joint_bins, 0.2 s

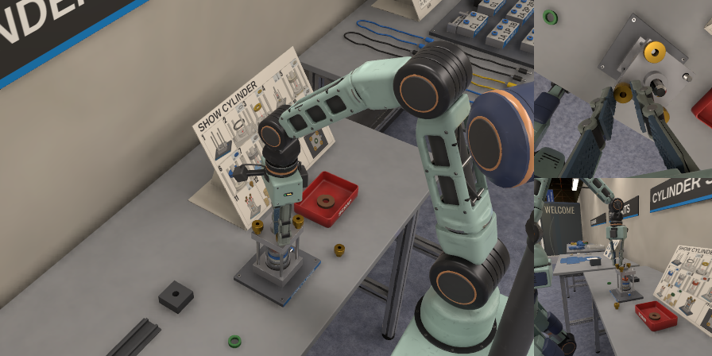R joints 5 15 0 119 0 46 -52, 428 -35 186, -1 0 -100, 73 -68 0, 24. Torso joints 371. Camera -104 858 1289, 40 -62 -67, -85 -53 -1

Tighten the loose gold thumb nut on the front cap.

116 128 115 129 132 127 210 29 128
